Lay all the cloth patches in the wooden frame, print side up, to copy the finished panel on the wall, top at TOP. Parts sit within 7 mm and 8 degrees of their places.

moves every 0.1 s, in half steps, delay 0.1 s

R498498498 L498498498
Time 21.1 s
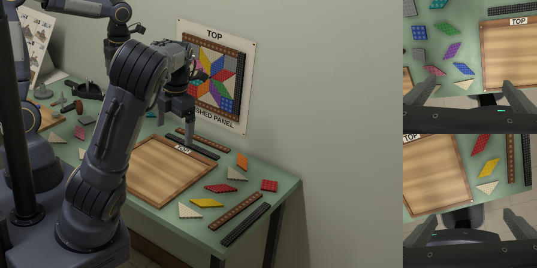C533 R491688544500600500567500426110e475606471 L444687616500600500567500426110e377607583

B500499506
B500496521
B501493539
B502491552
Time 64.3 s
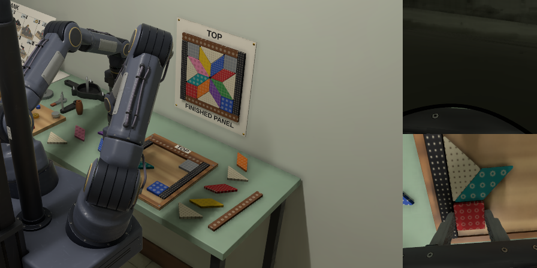C533 R449742577500600500580500440048e475622536 L433745681500600500582500442061e401652618

hold
R501498496500500500510 L501496496502500500483
R501498496500500500506
hold
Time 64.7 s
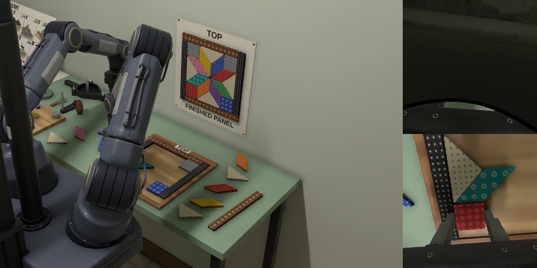C533 R449743577500600500580500440048e475623537 L433746681500600500582500442061e401652618

L500498498
hold
hold
R500500498
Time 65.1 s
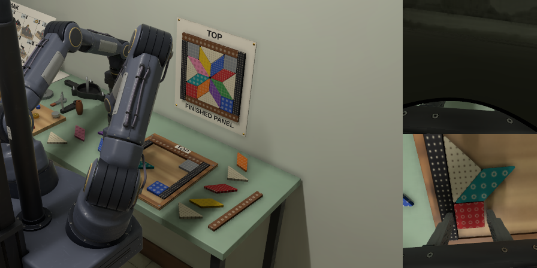C533 R449743577500600500580500440054e475622537 L433746681500600500582500442061e401652618

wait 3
R500498498
L500498498500500500495
hold
hold
R503482496 L502480492
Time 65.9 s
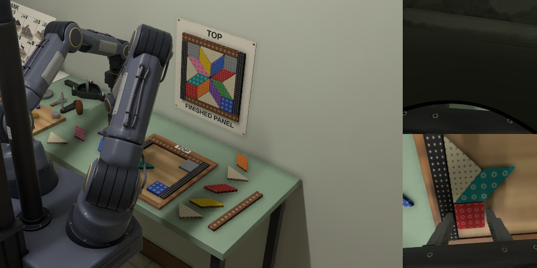C533 R449743577500600500580500440054e475623537 L433746681500600500582500442048e401652618

R512466492500504500492 L507462485
R533462478500512500500 L520456461
R560470465500520500500e540478451 L534462431
R585482454500528500500 L550464404500502500500
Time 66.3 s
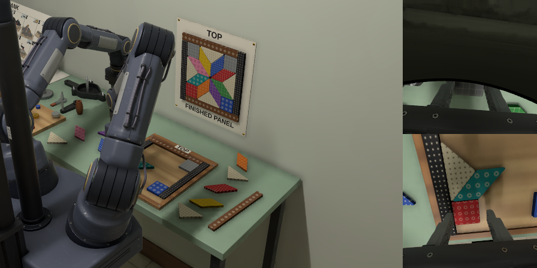C533 R452738576500600500578500437054e477619532 L435740678500600500582500443048e401647615

R603492445500534500500 L560464385
R613498437500540500500 L564474372
R613500437500540500500 L562488372498502500500
R615500437500540498500 L564498372
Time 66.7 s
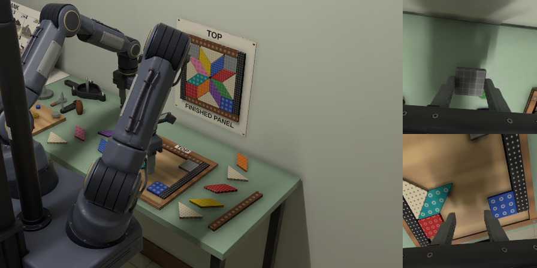C533 R472736566500600500561500421046e487615520 L446734657500600501581501442048e404633604

R612498439500538498500 L564500374
R610498440500538500500 L564508376
R612500441500538500500 L564516374500502500500
R601504445500536500500 L558520385
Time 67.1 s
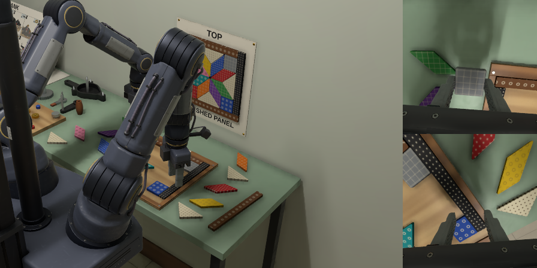C533 R495736553500600500537501407046e494613507 L460734630500600500581500441048e411626594

R592508449498532498500 L551520396
R567512462498520498500 L535518425
R544512476500510498500 L522516449498502500500
R518508489 L511508478
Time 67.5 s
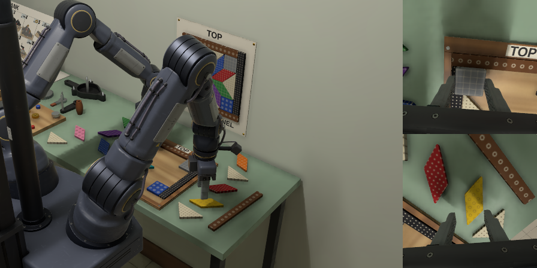C533 R514738543500600500516500401046e500614501 L471739610500600500580501440048e420625585

hold
L498500500
hold
hold
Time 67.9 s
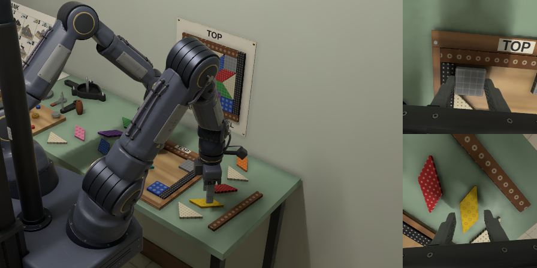C533 R517739542500600500514500401046e501615500 L472740607500600500580500440048e421626584

hold
R496498501 L496500501
hold
hold
hold
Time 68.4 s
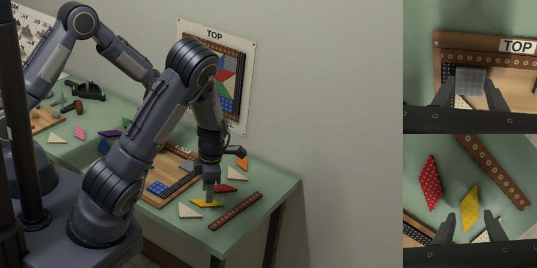C533 R516739542500600500514500401046e501615501 L472740607500600500580500440048e421626585

R496520499 L498504500
R494538501500502500500 L498508500
R496536499 L498514502
R498520500 L497512504
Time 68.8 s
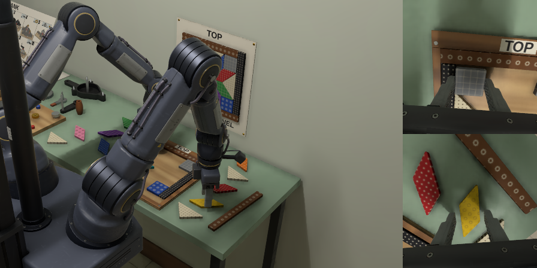C533 R516744542500600500514500401046e502617504 L472742607500600500580500440048e422627585

R498508500500500500500 L498508502
L498502500502500498500
hold
hold
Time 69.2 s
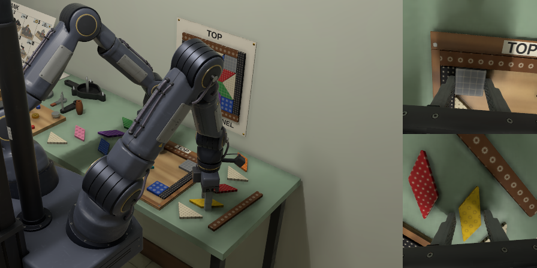C533 R516746542500600500514500401046e503618506 L472743608500600501580500440048e423627585

hold
R498498500500500500484 L498498500500500500510
L498498500500500500506
hold
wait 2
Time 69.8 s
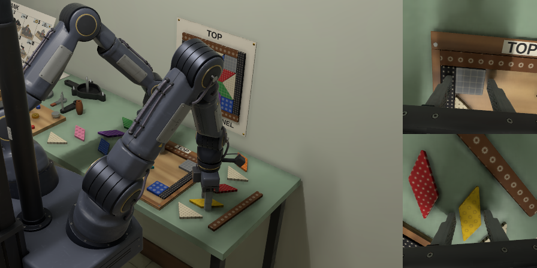C533 R516746542500600500514500401046e503618506 L472743608500600501580500440058e422627585

hold
hold
hold
hold
R498500498500500500495
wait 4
R495482503500498500500 L494482501500498500500
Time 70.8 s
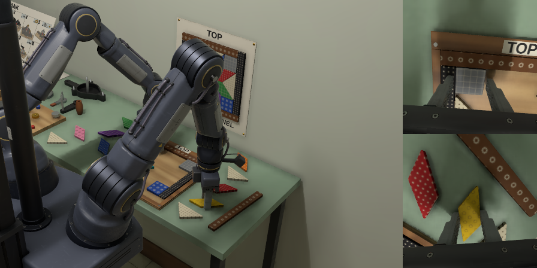C533 R516746542500600500514500401034e503618506 L472743608500600501580500440054e422627585

R490464510500492500500e492486478 L485464503500496500492
R475456532500474498500e489488485 L459460512500486500500
R460464555500452498500 L428470522500476500500
R441466582500428500500 L395484534498462500500
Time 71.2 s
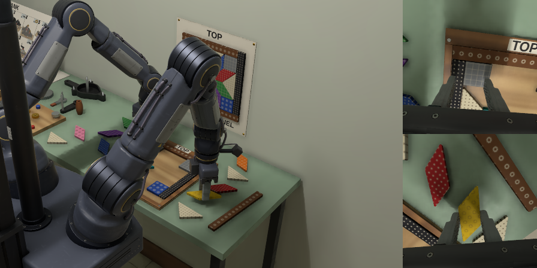C533 R513739546500600500526500403034e502616503 L466737609500600501584500445046e418624584

R429468598500414500500 L376492540498456500500
R421476609500406500500 L363498542500450500500
R422492607500406500500 L365500542500450500500
R424506605500406500500 L367500541500452500500
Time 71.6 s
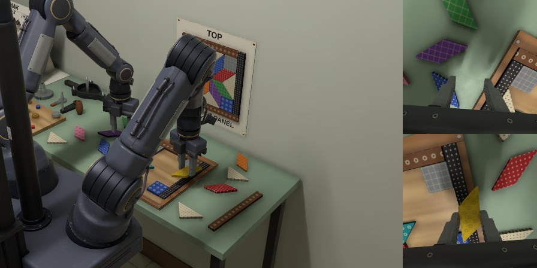C533 R498734567500600500577499436034e500618511 L441736618500600500597500475046e404617586

R426516604502408500500 L367500541500452500500
R427520600502412500500 L374502538500454502500
R438520586502426500500 L391506533500462502500
R455520564500448500500 L420512525502474502500
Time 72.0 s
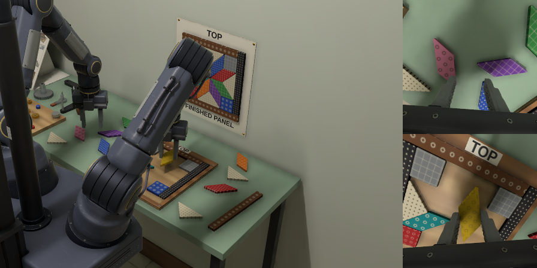C533 R483737588500600500600500495034e499627528 L415737626500600500600500508046e391614587

R472516539500472500500 L448514516502486500500
R486508518 L476508505
R495502505502498500500
L498498498
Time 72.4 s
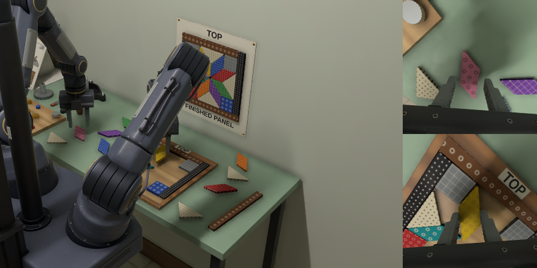C533 R478740596500600500599500514034e497633537 L405739629501600500599499517046e386615589

hold
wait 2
R503498496 L502498498
R503498495 L503498496
L503498496
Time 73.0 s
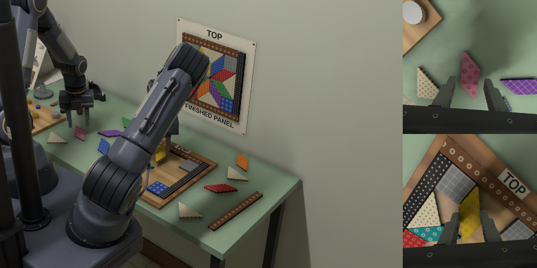C533 R478740595500600500599500514034e497633537 L405739629500600500599500517046e386615589

hold
hold
R500504498 L500518498
R498510498 L499536496500502500500
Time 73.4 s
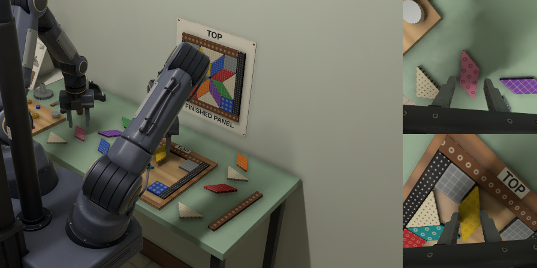C533 R478740595500600500599500514034e498633536 L405739629500600501599500517046e386615589

R498518500 L499536496
R496518499 L500522498500502500500
R496512499 L500508498
hold
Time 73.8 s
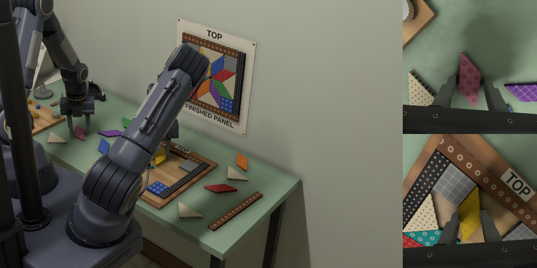C533 R478744595500600500599500514034e497635538 L405746629500600500599500516046e389618594

hold
R500498498500500500510 L500498498500500500484
R500498498500500500506
hold
hold
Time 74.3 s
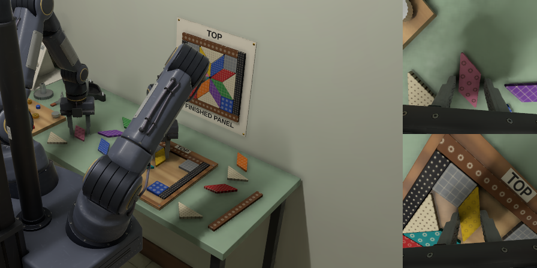C533 R478744595500600500599500514034e497635539 L405746629500600500599500515046e389618594

hold
hold
hold
L498498498500500500495
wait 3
R505482497 L505482497
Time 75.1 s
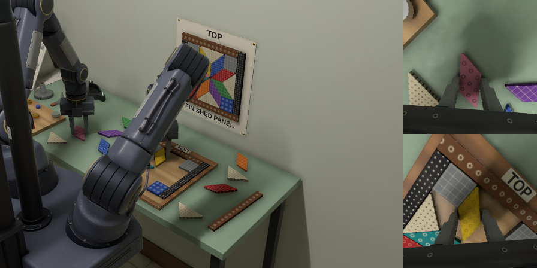C533 R478744595500600500599500514040e497635539 L405746629500600500599500515034e389618594

R511464494500498500520 L514464491
R535458487500490500500 L539458477
R562464478500482500500e542492455 L567462460
R594478468500474500500e555500448 L599464444
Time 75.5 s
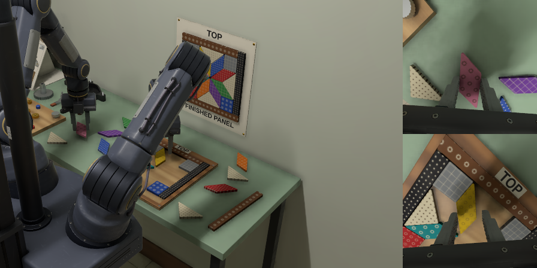C533 R481739594500600500599500516040e499632535 L409740627500600500599500516034e389615590

R613490463500468500500 L620466432500502500500
R620498461500466500500 L627478425
R618500460500466500500 L627492427
R620498461500466500500 L629506428
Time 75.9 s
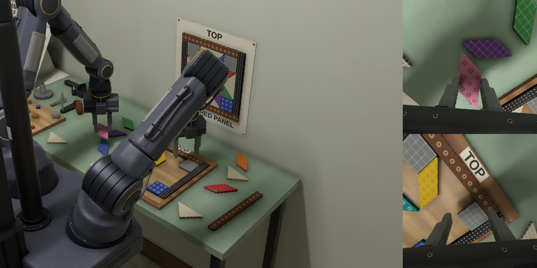C533 R502736588500600500593500536060e510633524 L431734615500600500599500515034e399613580

R616500462500466500500 L624516429
R609504465500468500500 L618520432500502500500
R596508466500472500500 L604520439
R572512476500482500500 L578518454
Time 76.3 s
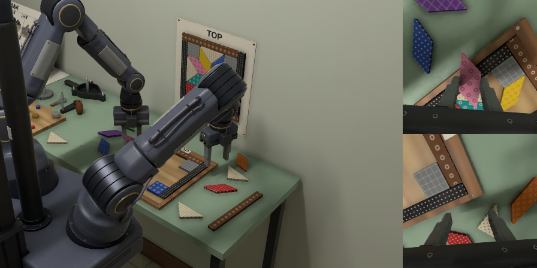C533 R526736580499600500582501557060e519636514 L457737600499600500599501514034e416617573

R544512484500490498500 L546516473
R518508493 L521508488
hold
hold
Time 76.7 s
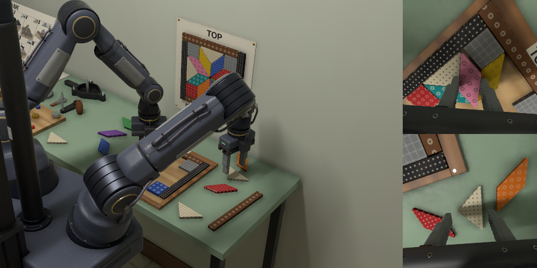C533 R538739577500600500576500565060e523639511 L469740593499600500599501514034e425621570

hold
hold
L498500500
R498496502
R495496503
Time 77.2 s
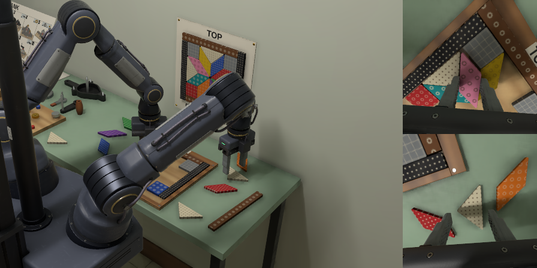C533 R537739577500600500576500565060e523639511 L469740593499600500599501514034e425621570

hold
hold
hold
R498518498 L496504499
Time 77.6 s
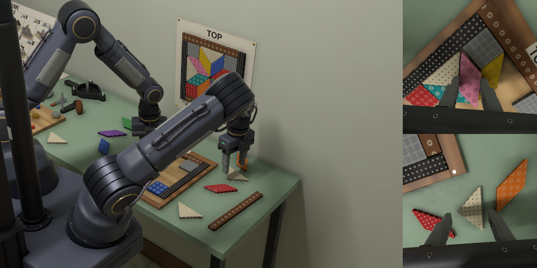C533 R537739577500600500576500565060e523639511 L469740593499600500599501514034e425621570

R499536496 L496508499500500498500
R499536496 L498512500
R498522498 L498512500
R498508500 L498508500
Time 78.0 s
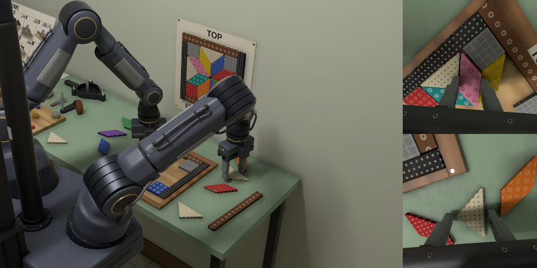C533 R537745577500600500576500565060e524642513 L469742594500600500599500514034e426622570

hold
hold
R498498500500500500483 L498500500500500500510
L498500500500500500506
hold
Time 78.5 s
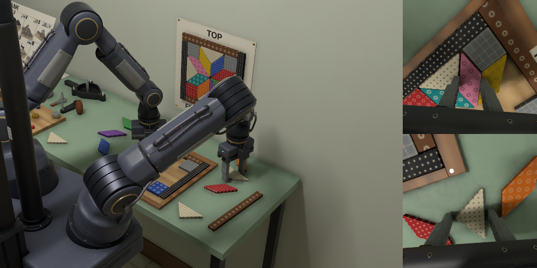C533 R537746577500600500576500565058e524643513 L469743594500600500599500514034e427622571

hold
hold
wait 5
L496498501
hold
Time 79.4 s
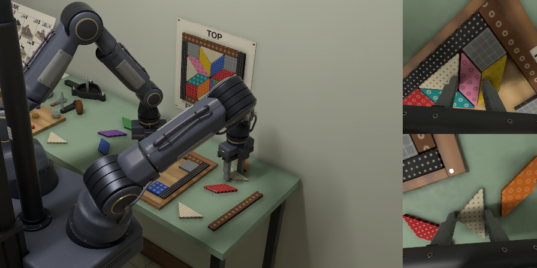C533 R537746577500600500576500565047e524643513 L469743594500600500599500514040e427623571

hold
hold
R494480501 L495482503
R485464505500498500500 L491464513500500500507
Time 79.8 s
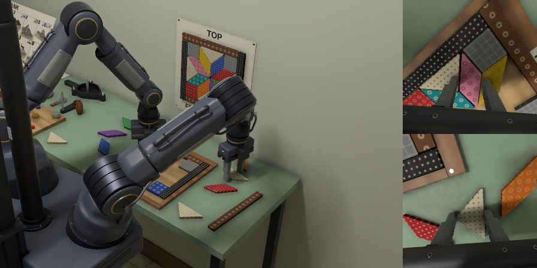C533 R537746577500600500576500565047e524643513 L469743594500600500599500514040e427622571

R458456514500494500500e488482500 L480460539500498500500
R432462525500490500500 L467470573500496500500
R403466538500488500500 L453484605500494500500
R380468547500486500500 L444494627500494500500
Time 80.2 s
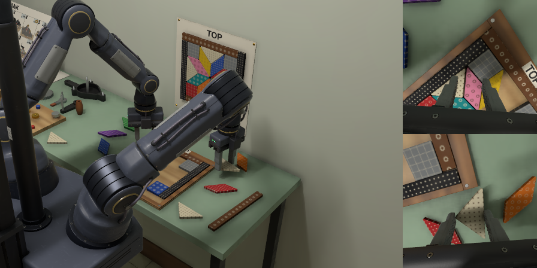C533 R530739579500600500574500568047e522639513 L465737602500600500599500515040e421620573

R370486549500484500500 L438498637500492500500
R372506548500484500500 L438500635500492500500
R383518544500484500500 L445504624500494498500
R394520540500486500500 L450508608500494500500
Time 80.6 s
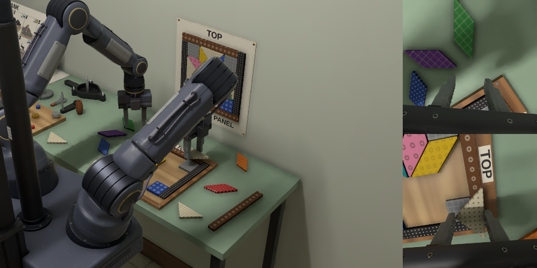C533 R502736590500600500565500576047e514636523 L452736632500600500598500521047e414623587

R423520529500490500500 L464512580
R452516517e490518531 L478514551502498500500
R476508507e499514514 L489508524
R492502500502500502500e501506504
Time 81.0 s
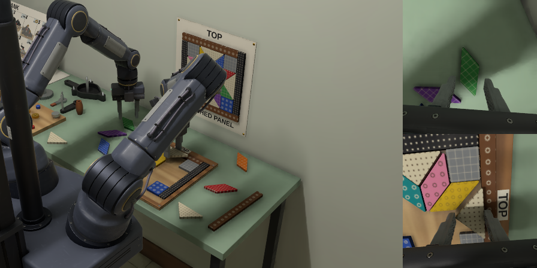C533 R487740596500600500560500580047e508639533 L445739647500600500597500523047e411629597

R498498498e500502500 L498498498
Re502502500
hold
hold
R500500498
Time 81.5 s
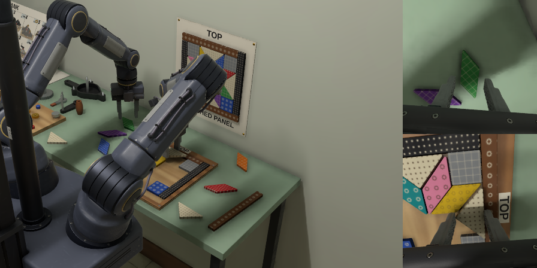C533 R487740596499600500560500580047e508639533 L445739648500600500597500523047e411630597

R503500496 L501498496
hold
R500498498
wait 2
R498504498500500498500 L498520500
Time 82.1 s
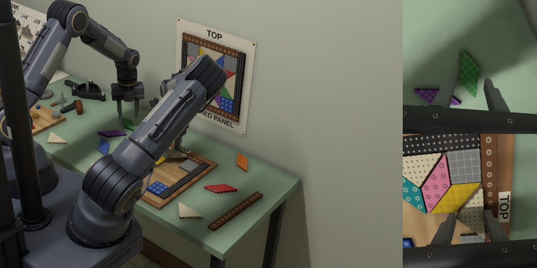C533 R487740596499600500560500580047e508639533 L445739647500600500597500523047e411630597

R498508498 L498538500
R496512499 L498536500
R495512503 L498520498
R496510501 L498508498
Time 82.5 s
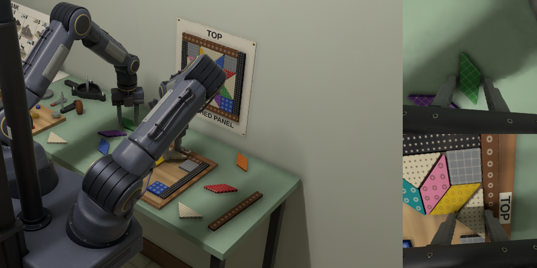C533 R487742596500600500560500580047e508640534 L445745648500600500597500523047e413633599

hold
L500498498
hold
R498498498500500500510 L500498498500500500483
R498498500500500500505
hold
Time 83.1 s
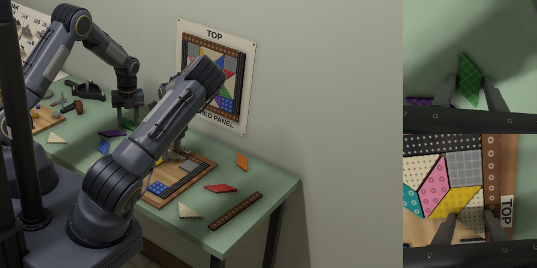C533 R487743596500600500560500580047e507640535 L445746648500600500597500523047e413633600

R500498498
hold
hold
hold
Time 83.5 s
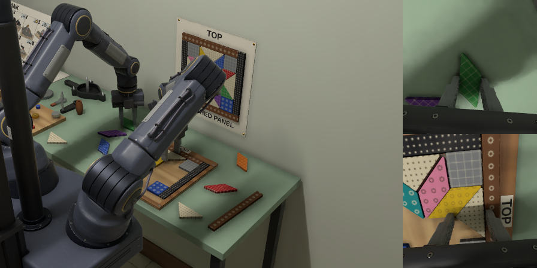C533 R487743596500600500560500580052e507640535 L445746648500600500597500523034e413633600

L498498498500500500495
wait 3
R501482496500502500500 L501482494
R508464489500506500484 L505464487
R527460469500524500500 L518456459
R547470446500542500500 L533462429500502500500
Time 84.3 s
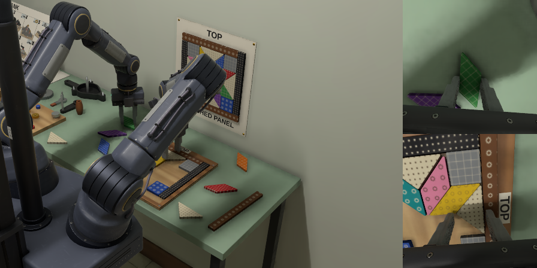C533 R487740596500600500562500579052e507638533 L446743647500600500597500523034e412631598

R568482424500562500500 L547464397500504500500
R584492409500576500500 L557466377500504500500
R589496400500582500500 L562476365500506500500
R587492401500580500500 L561488369
